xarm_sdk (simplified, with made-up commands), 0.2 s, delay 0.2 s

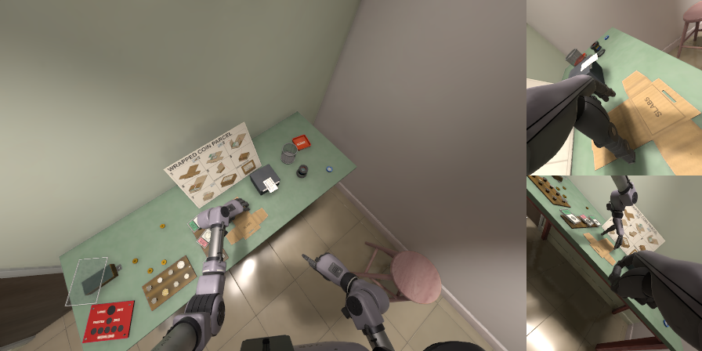R 160 -225 1021, 16 4 -99, 70 70 15, 0, tips 33 78 94, 26 110 121, 5 40 64, -11 38 58, -27 36 55. L 420 105 906, 1 -2 -100, -55 84 -2, 96, tips 15 12 123, 26 -105 124, 5 -106 125, -16 -106 122, -40 -102 103. Base. Camera 219 -6 1834, 40 -4 -91, -9 -100 0
right.set_servo_cartesian([160.4, -224.5, 1021.0, 171.6, 4.9, 134.3])
right.set_gripper_position(0)
right.move_thumb(33.0, 78.2, 94.4)
right.move_index(26.5, 110.4, 121.4)
right.move_middle(5.0, 40.2, 63.9)
right.move_ring(-11.2, 37.7, 58.4)
right.move_little(-26.9, 36.3, 54.5)
left.set_servo_cartesian([419.7, 104.7, 905.9, -178.9, 0.1, -146.9])
left.set_gripper_position(850)
left.move_thumb(15.0, 12.0, 123.1)
left.move_index(25.9, -105.4, 124.4)
left.move_middle(5.0, -106.2, 125.3)
left.move_ring(-16.1, -106.3, 121.7)
left.move_little(-39.8, -102.2, 103.1)
base.move(0.0, 0.0, 0.0)

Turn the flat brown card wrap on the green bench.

right.set_servo_cartesian([160.5, -224.6, 1021.0, 171.6, 5.0, 134.3])
right.move_thumb(33.1, 77.6, 94.9)
right.move_index(26.3, 109.8, 121.0)
right.move_middle(5.0, 40.2, 63.8)
right.move_ring(-11.1, 37.7, 58.3)
right.move_little(-26.6, 36.4, 54.9)
left.set_servo_cartesian([393.3, 136.7, 905.4, -178.9, 0.0, -143.9])
left.move_little(-39.7, -102.0, 103.2)
base.move(17.4, -9.5, -2.8)
